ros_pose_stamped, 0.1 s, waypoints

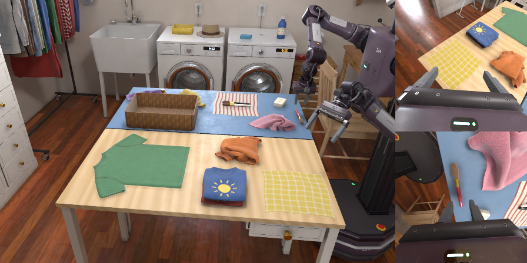R 401 -106 100, -2 -23 -97, 99 -11 0, 38. L 479 390 208, 58 40 -71, 57 -82 0, 110. Base. Camera 975 1482 870, -1 -86 -51, -100 1 0
right_pose: {position: {x: 0.4006, y: -0.1058, z: 0.0998}, orientation: {x: 0.740, y: 0.663, z: -0.086, w: 0.079}}
right_gripper: {position: 0.0382}
left_pose: {position: {x: 0.4795, y: 0.3898, z: 0.2081}, orientation: {x: -0.881, y: -0.278, z: -0.366, w: 0.113}}
left_gripper: {position: 0.1100}
base: {forward: 0.0000, left: 0.0000, turn_left: 0.000}

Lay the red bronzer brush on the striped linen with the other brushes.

right_pose: {position: {x: 0.3913, y: -0.1030, z: 0.0903}, orientation: {x: 0.737, y: 0.665, z: -0.087, w: 0.079}}
left_pose: {position: {x: 0.4795, y: 0.3889, z: 0.2083}, orientation: {x: -0.882, y: -0.276, z: -0.364, w: 0.113}}
